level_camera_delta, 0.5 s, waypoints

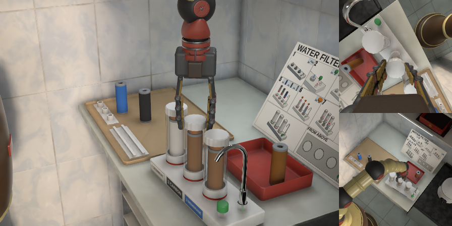R 55 481 984, 0 100 0, -100 0 10, 54. Base. Camera 1471, -1 42 91, 100 1 0

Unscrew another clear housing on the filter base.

R500500500500364499491 B500500500
